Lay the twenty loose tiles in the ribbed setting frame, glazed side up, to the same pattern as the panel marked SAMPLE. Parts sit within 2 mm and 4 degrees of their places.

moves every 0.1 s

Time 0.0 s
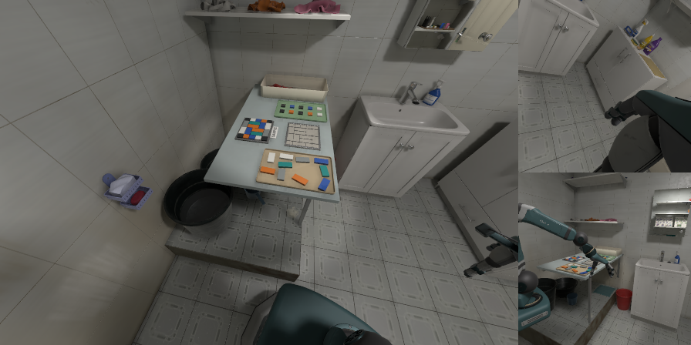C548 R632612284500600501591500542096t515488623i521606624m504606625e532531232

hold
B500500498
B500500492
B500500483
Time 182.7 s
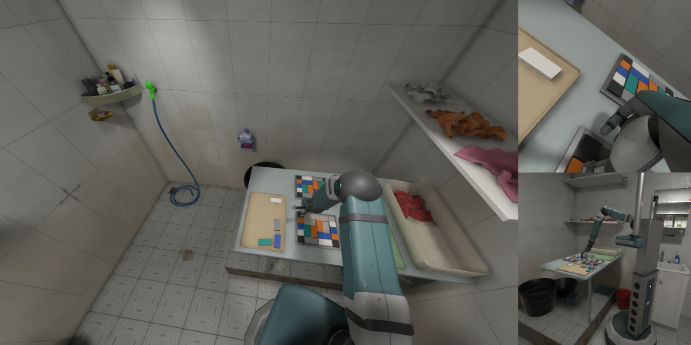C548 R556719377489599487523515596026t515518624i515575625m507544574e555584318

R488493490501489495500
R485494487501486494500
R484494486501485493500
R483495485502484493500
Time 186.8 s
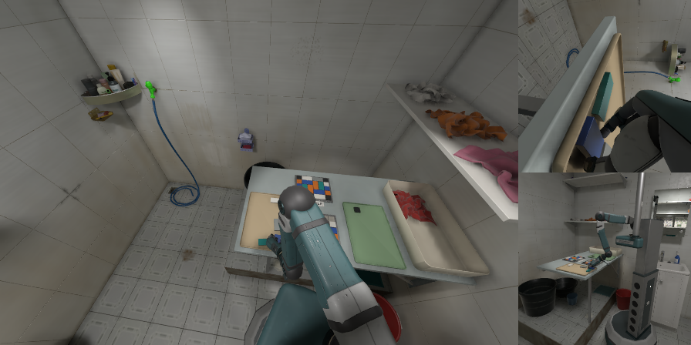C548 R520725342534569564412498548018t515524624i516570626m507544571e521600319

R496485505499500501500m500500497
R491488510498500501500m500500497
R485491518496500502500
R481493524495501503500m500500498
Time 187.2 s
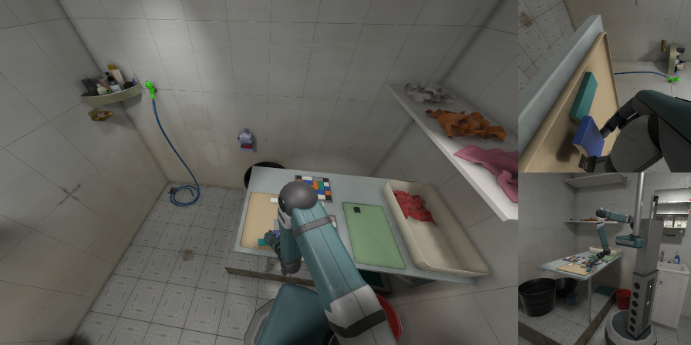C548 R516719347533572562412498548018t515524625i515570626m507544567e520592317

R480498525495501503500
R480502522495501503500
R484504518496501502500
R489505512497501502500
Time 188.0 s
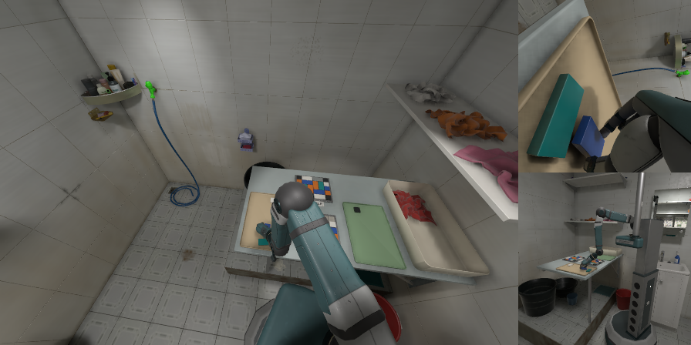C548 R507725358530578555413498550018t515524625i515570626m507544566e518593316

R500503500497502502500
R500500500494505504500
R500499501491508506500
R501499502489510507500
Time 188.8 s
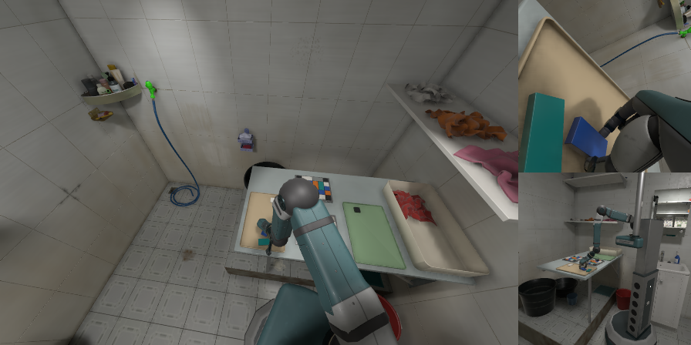C548 R507725358525593528429498570018t514524624i515570626m507544566e520588316

R501499502492513508500
R501499502493513509500
R501499502494514509500
R502499502494514509500
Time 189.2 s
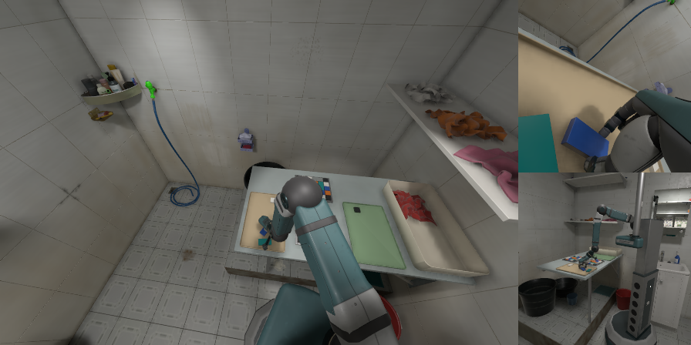C548 R507725358517598514444498583017t515524624i515570626m507544566e522587316

R502500501495514509500
R502500501495514509500
R502500501496514509500
R502500501496513509500
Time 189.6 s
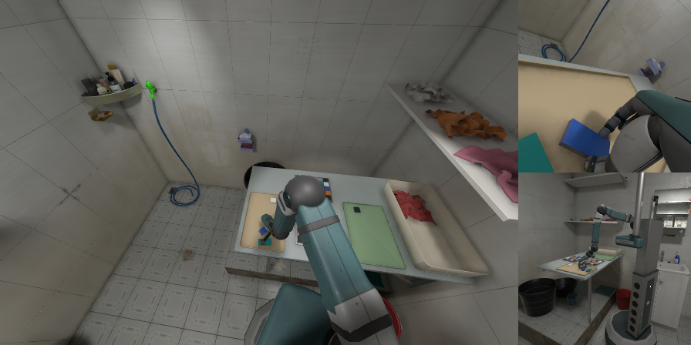C548 R507725358505600504463498593017t515525624i515570626m507544566e523586316

R502500500497511508500
R501499500498509506500
R501493500499505503500
R502486501500502501500
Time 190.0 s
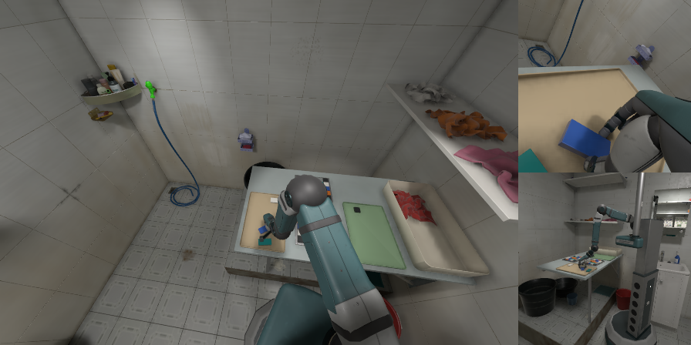C548 R507724358496600501476498597017t515525624i515570626m507544566e524585316

R508483501499503500500
R516482503498505500500
R530483505496508500500
R542485507495512501500
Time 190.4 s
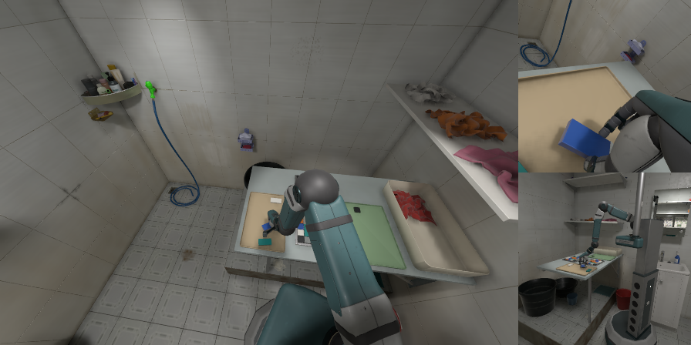C548 R514717359496600498483501599017t515525625i515570626m507544566e530578314

R549490508494515501500
R552494509494516501500
R554497509494516501500
R555499508494516501500
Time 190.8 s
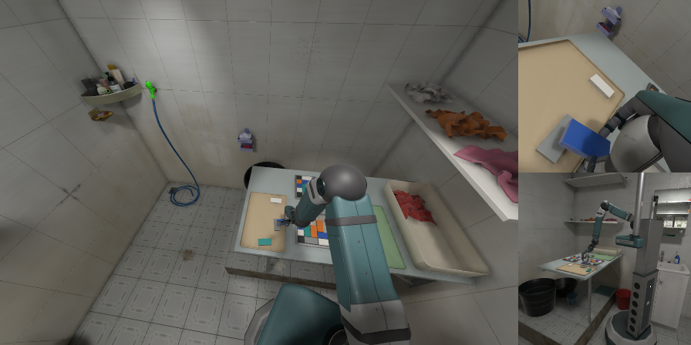C548 R535714362492599491506510599017t515525625i515570626m507544566e543574314

R555502508494515502500
R554504508494515502500
R552506508494514502500
R547508507495513502500
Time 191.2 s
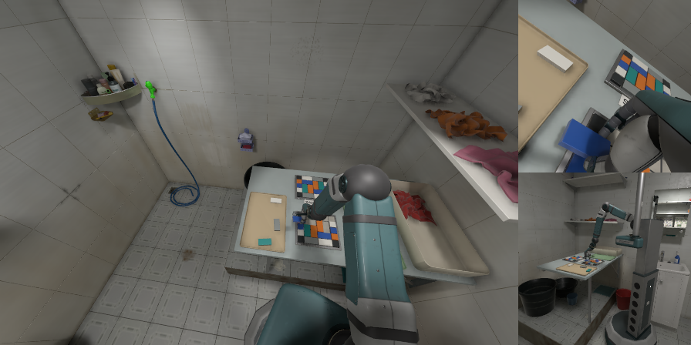C548 R557715365486598484528519594017t515525625i515570626m507544566e556576315

R536509505497510501500
R525508503498506501500
R513505501499503500500
R505502500
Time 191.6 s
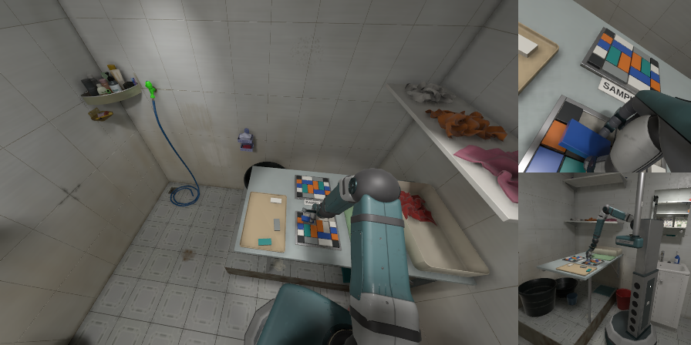C548 R567719367482597482537524590017t515525625i515570626m507544566e563580315

R502500500
hold
hold
hold
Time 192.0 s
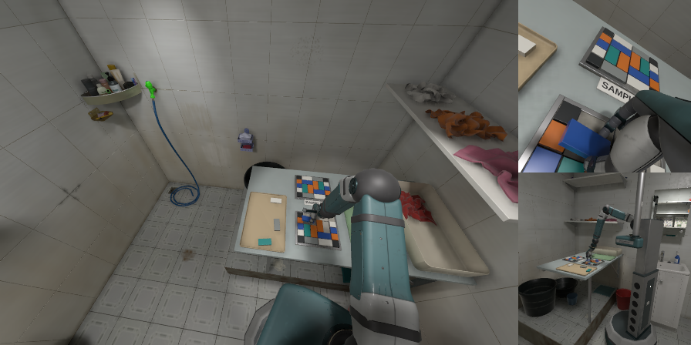C548 R568719367482597482537523590017t515525625i515570626m507544566e563580315

R507500500500496498500
R512500499499493496500
R510503499499495497500
R504506500500498499500
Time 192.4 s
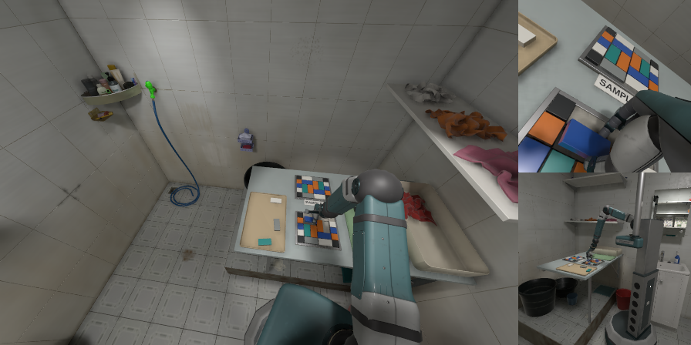C548 R572720367487597480532523592017t515525625i515570626m507544566e565581315

R500508500
R499509500
R500507500
R501504500
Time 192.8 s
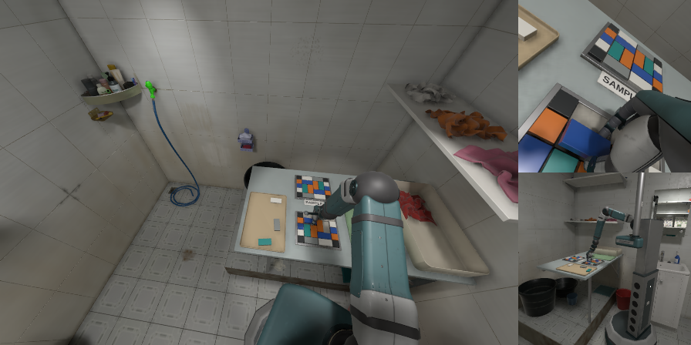C548 R572723367488597480532523592017t515525625i515570626m507544566e565584317

R501502500
R502501501
R503500501
Rt500504499i500496499
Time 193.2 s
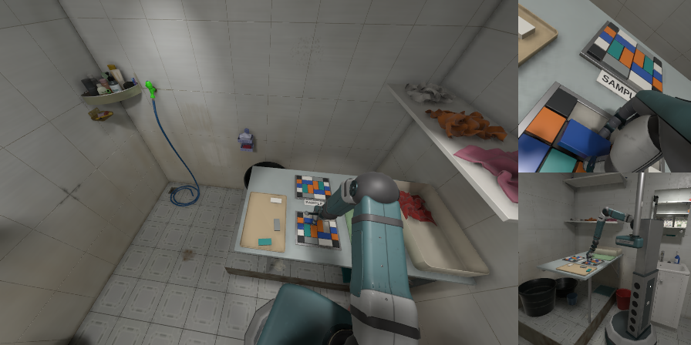C548 R573723367488597480532523592017t516524625i516569626m507544566e566585317

R501500500500500500500t500502500i500499500
Rt499500500i500502500
Rt499497500i500504500
Rt499496500i500505500
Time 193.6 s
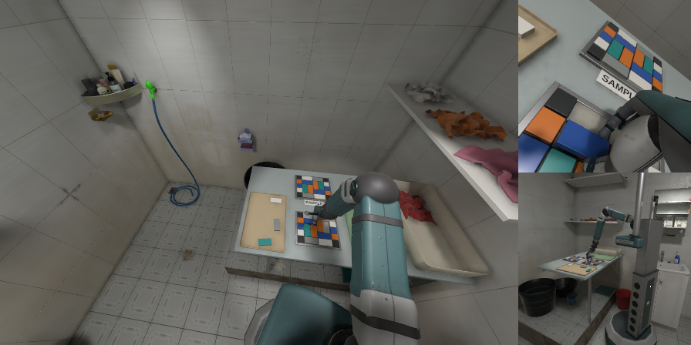C548 R573724367488597480532523592020t515522625i516571625m507544566e566585317

hold
Rt500498500i500504500
hold
Ri500503500
hold
Ri500503501
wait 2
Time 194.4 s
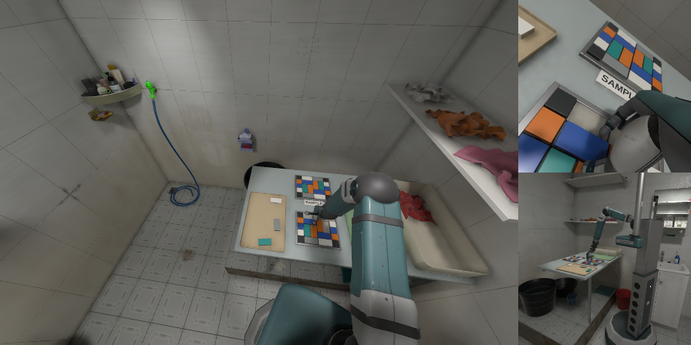C548 R573723367488597481532522592025t515520625i516574626m507544566e566584317

R500494500t500498500i500504500m500500502
R499489501t500499500m500500505
R492487505501500501500i499501500m500500506
R484488511503500501500i499498500m500500505
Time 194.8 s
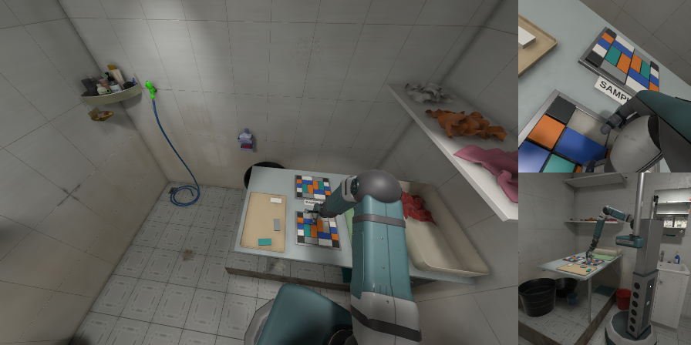C548 R570719369487597482532521592027t515519625i515577626m507544571e564581316

R474489519505501502500m499500504
R466491524506502504500
R461493526507502505500
R458496527508502505500
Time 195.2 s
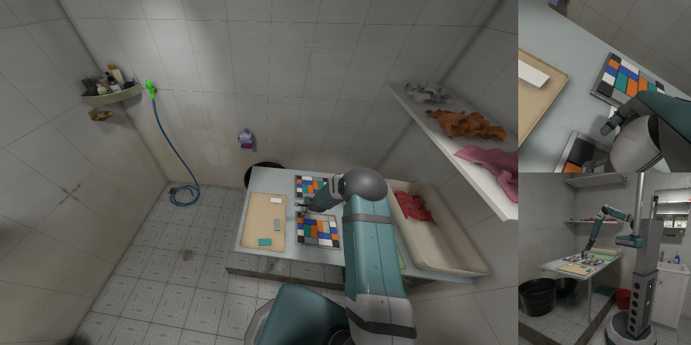C548 R556715379482598491533515593026t515518625i515576626m506544574e557581317

R458498528509503506500
R458500528509503507500
R458502527509503507500
R458505527510503508500
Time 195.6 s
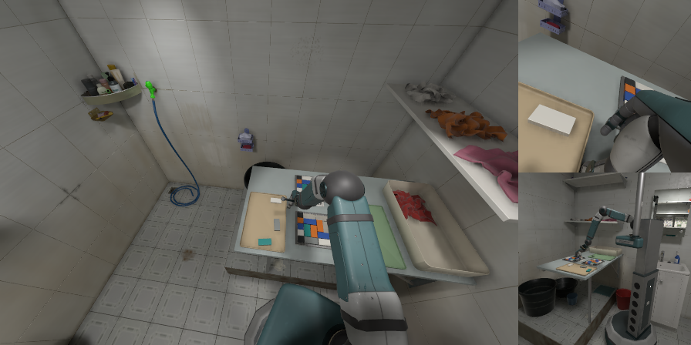C548 R538716392472596505536506593026t515518625i515576626m506544574e547586319

R461507526510503508500
R466508523509503508500
R474509517507503507500
R483509511505502505500
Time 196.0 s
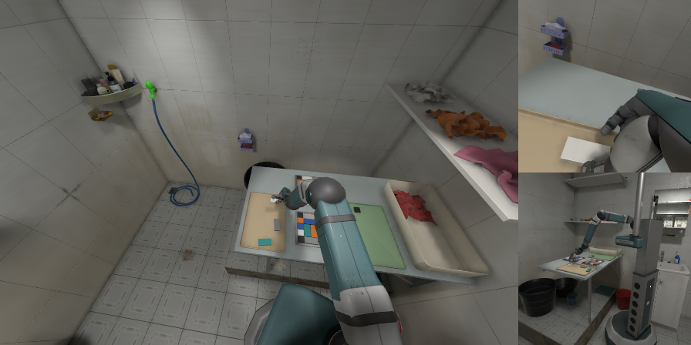C548 R525719401462591517540500592026t515518625i515576626m506544574e540595322

R491505505
hold
R500500500501500500500
hold
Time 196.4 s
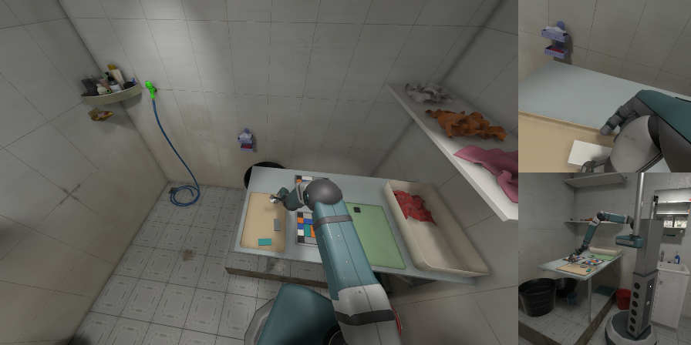C548 R523720402461590519540498592026t515518625i515576626m506544574e539598322

hold
R500507500
R500514500500501501500t500506500i500493500
R501513500
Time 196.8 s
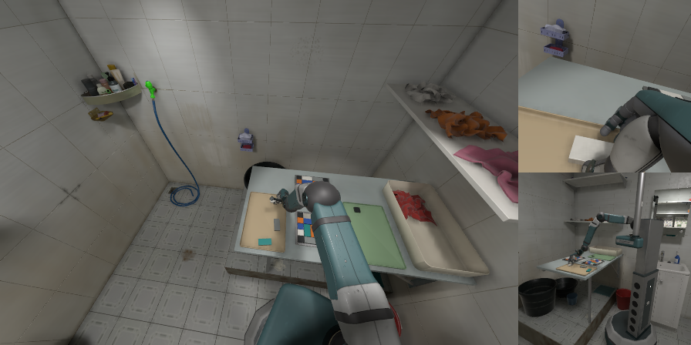C548 R523724403461590519541499591022t515521625i515573626m506544574e539601323

R501508500t500506500i500492500
Rt500500499i500492499
Rt500503499i500495499
R500501500t500506498i501493498m500500498
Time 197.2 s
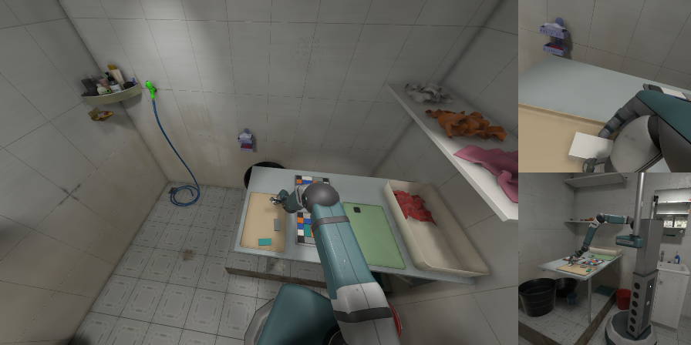C548 R523725403461590519541498591019t515522624i515568626m506544574e539602323

Rt500506499i501496499m500500497
hold
Rm500500497
Rm500500497
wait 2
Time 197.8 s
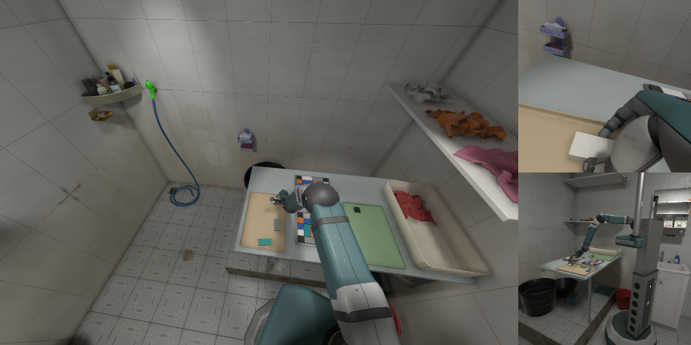C548 R523725402461590519541499591018t515523624i515568626m506544569e539602323

R500494500
R501487500
R505482498499500499500
R511481494497499497500
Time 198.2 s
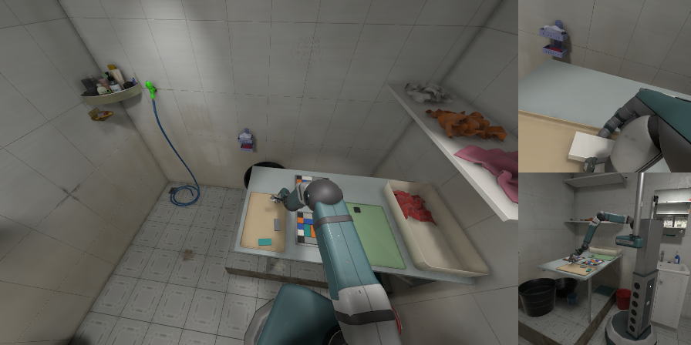C548 R525720402462591518540499591018t515523624i515568626m506544569e540598322

R521481488494499495500
R529482484492499494500
R535486481491498493500
R538491479490498493500
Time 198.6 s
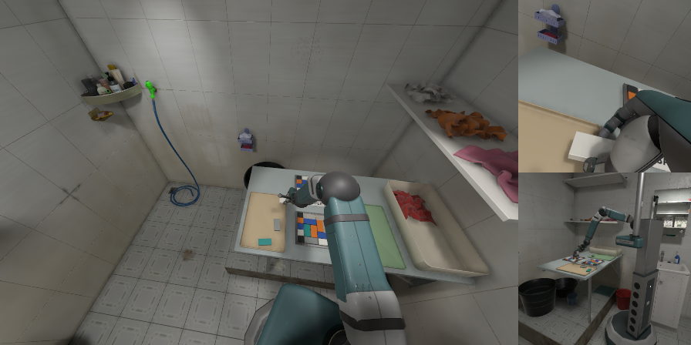C548 R538713394470595506538506592018t515523624i515568626m506544569e545587320

R540496479490498494500
R541499479491498494500t501506499i500495499m500500499
R541501478491498495500t501507499i500494499
R540503478491499495500m500500498
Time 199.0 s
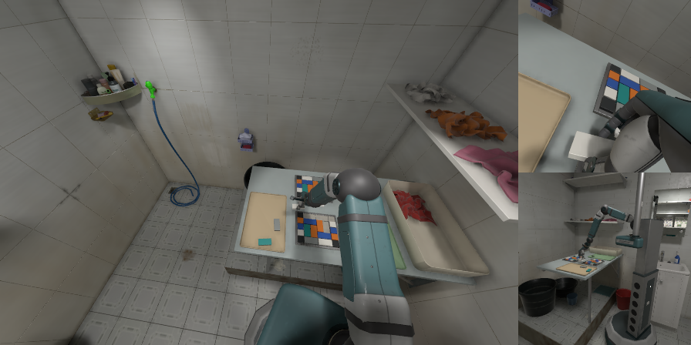C548 R555713384478597493537515592018t516523624i515568626m506544568e554582317

R538506480491499496500
R534508482492499497500m500501498
R527507486495499498500i501493498
R520506491497499498500t500505499i501494498
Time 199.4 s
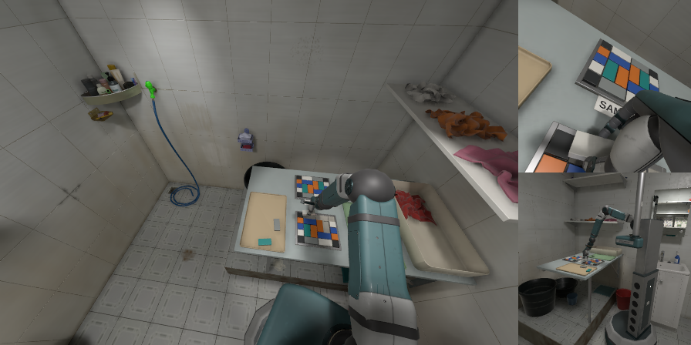C548 R567716377482597483537522590018t516524624i515568625m506545566e561582316

R511503495i501495499
R504501498499500500500t500504499m500499501
Rm500499502
hold
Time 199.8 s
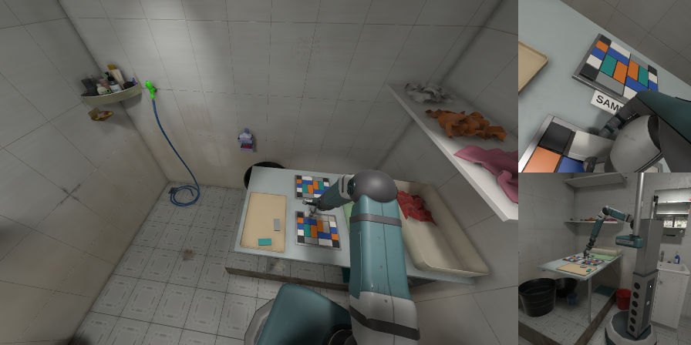C548 R569717376482597482537523590018t516523624i515568626m506544567e563582316

R500500500501500500500
R499504500505501499500
R498508500508501499500
R498511499506501499500
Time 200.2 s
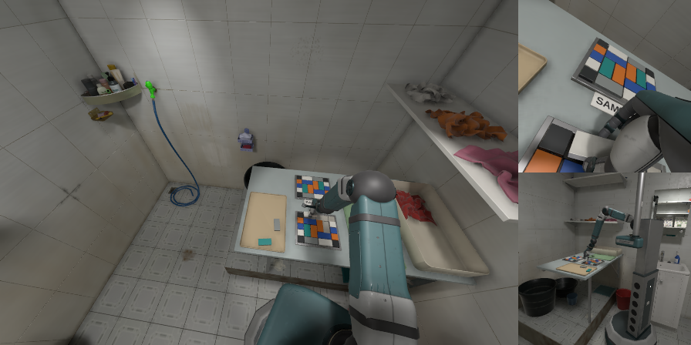C548 R569719376483598489538516591018t516523624i515568626m506544567e563583317

R500512499
R501510500
R501506500
R499502500
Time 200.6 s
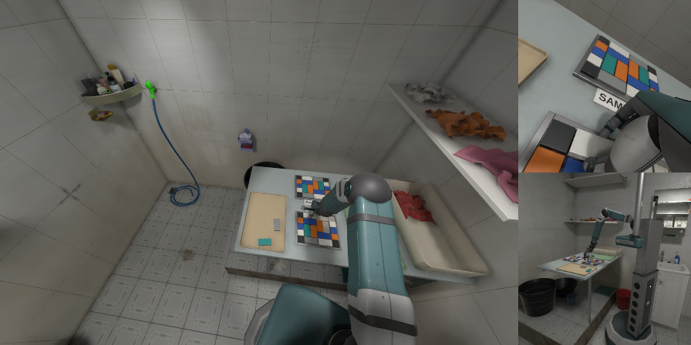C548 R569723376483598490538515591018t516523624i515568626m506544567e563587318

R498500501
R498500502
R498500501500500500500t500504500i500497500
R499500501t501501500i500499500
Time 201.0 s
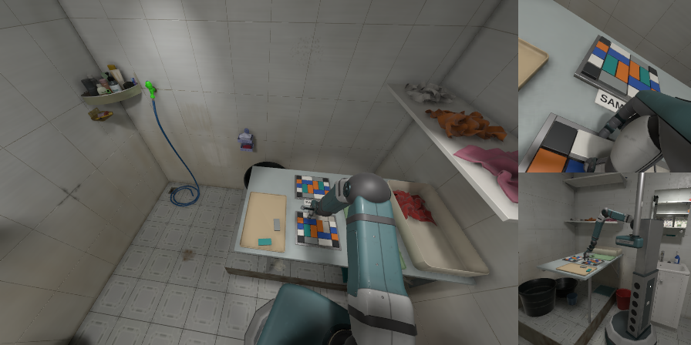C548 R568723376483598490538515591018t514523624i515568626m506544567e563587318

Rt501499500i500501500
Rt501497500i500503500
R500500500t501496500i500504500
Rt501498500
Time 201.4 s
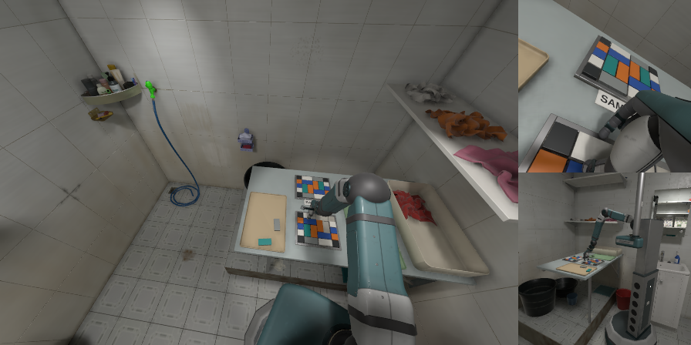C548 R568723377483598490538515591023t515520624i515571626m506544567e563587318

Ri500503500
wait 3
Ri500501500m500500503
Rm500500505
Rm500500505
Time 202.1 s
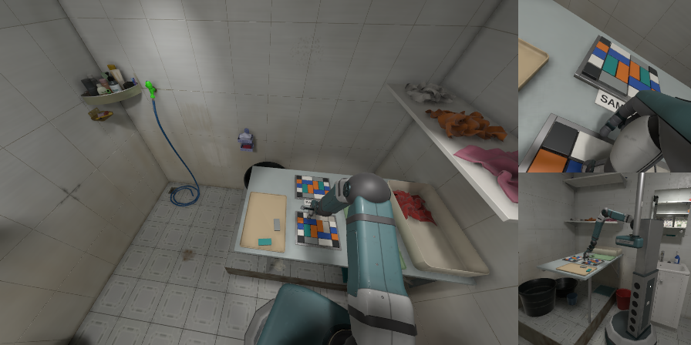C548 R568723377483598490538515591024t516520624i515574626m506543570e563587318

hold
Rm500500502
R500499500
R500494500
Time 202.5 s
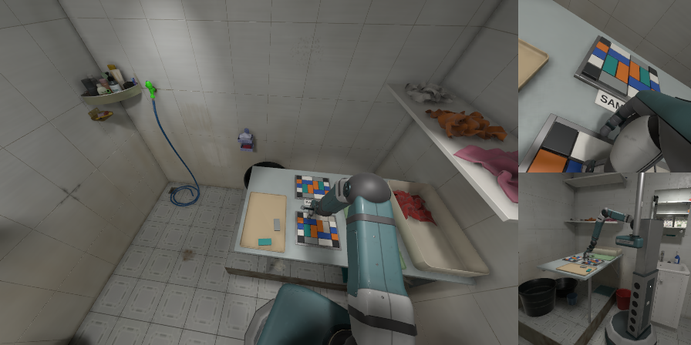C548 R568723377483598490538515591024t516520624i515574626m506543573e563587318

R502489500m500500501
R510488501500500499500
R520489502500499497500
R533490505501497495500
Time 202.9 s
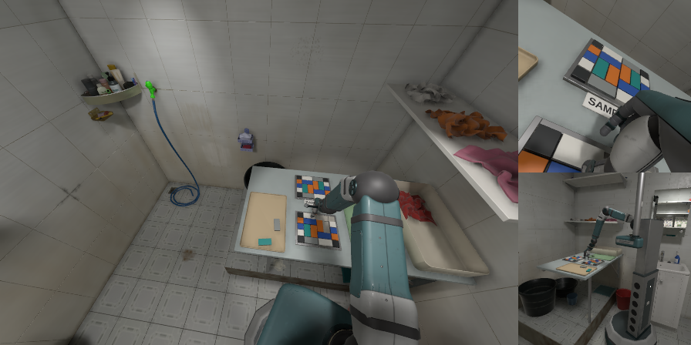C548 R574718377486599491537514592024t516520624i515574626m506543574e565583317

R544492506501496493500
R549494506500495492500
R551495506500495491500
R552497506501495491500
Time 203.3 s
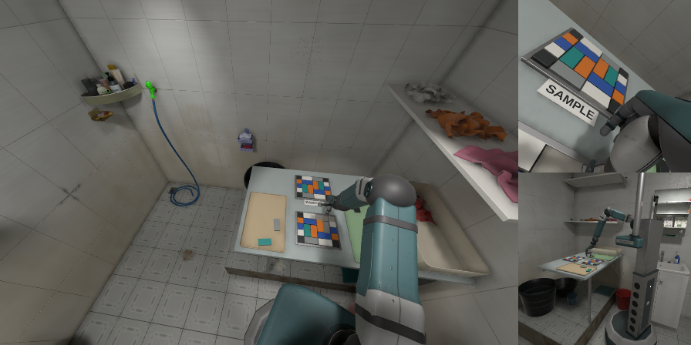C548 R595715380499600491532509594024t516520624i515574626m506543574e574584314

R552498507501495491500
R552500506501495490500
R552502506501494489500
R552503506501494489500
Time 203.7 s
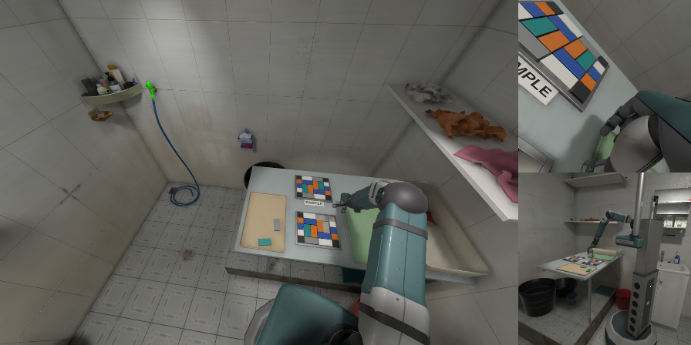C548 R618716383514599492525504597024t516520624i515574626m506543574e583589312

R551505506501494489500
R548507505502494488500
R543508504502495489500
R533508503501496491500
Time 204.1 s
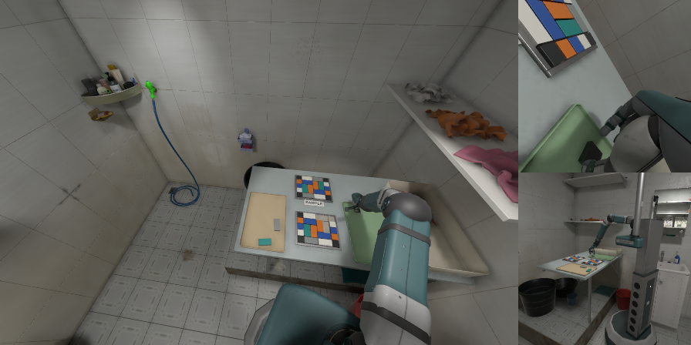C548 R638718385530595495517500599024t516520624i515574626m506543574e590599311

R522508502501497494500
R511505501501498496500
R504502500
hold
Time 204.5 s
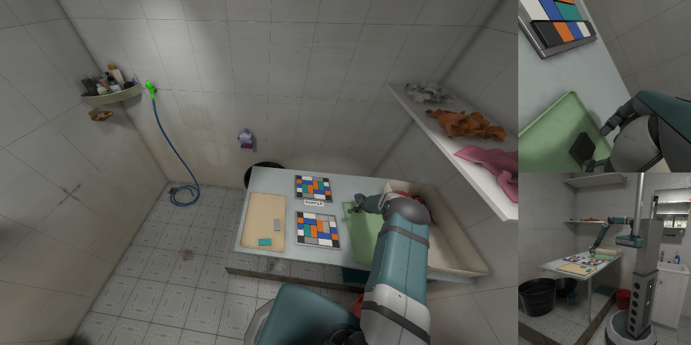C548 R642720386534594497515498599024t516520624i515574626m506543574e593603310

hold
R500507500
R500514499t500505500i500494499
R500514499
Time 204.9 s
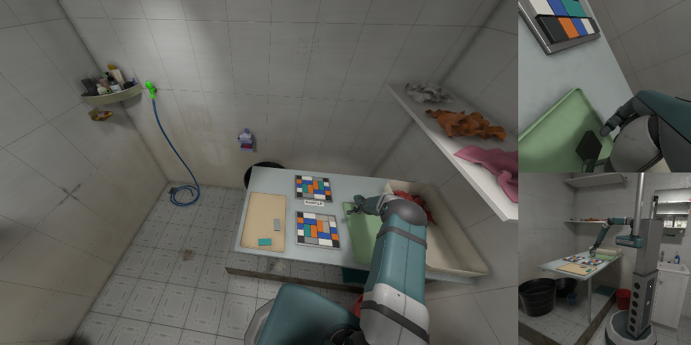C548 R642724385534594496515498599021t516522624i515572625m506543574e593606310

R500508500i500494500
R500504500t500504500i500496500
Rt499500500i500499500
Rt500504499i500496499m500500498
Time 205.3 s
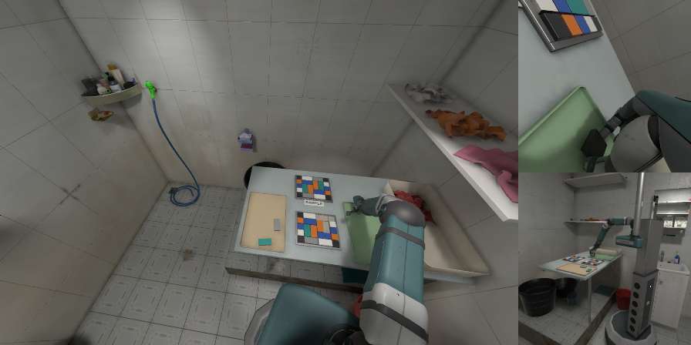C548 R643725386535594497515498599017t515524624i515569625m506543574e593608311

Rt500505499m500500497
R500499500t501506499i501494499m500500497
R500494500m500500497
R499487500t501504499i501495499m500500497
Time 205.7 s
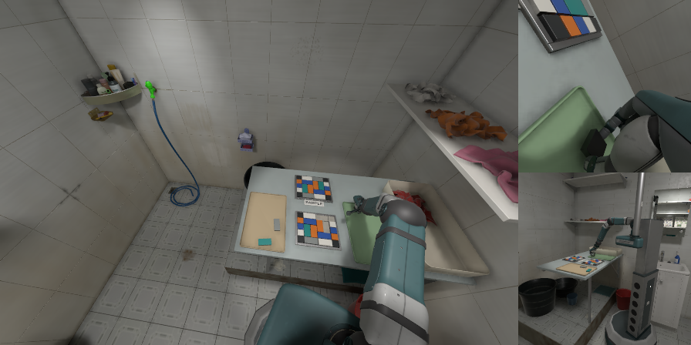C548 R642724385535594497515498599016t516525624i516568625m506543570e593607310

R494482498499500501500t500503499i500497499m500500497
R487481496498500503500m500501498
R476482492496501506500t500504500
R466485488495501508500
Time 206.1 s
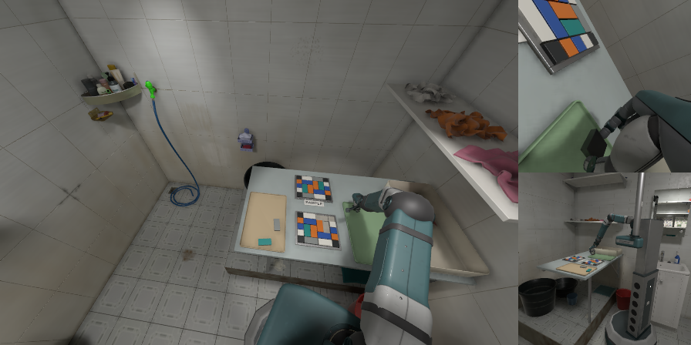C548 R634716383529595493516503599017t515524624i515569625m506544568e591597310

R460489486494501508500
R458494486493501509500
R457499486493501509500
R456503486493501508500i500496499
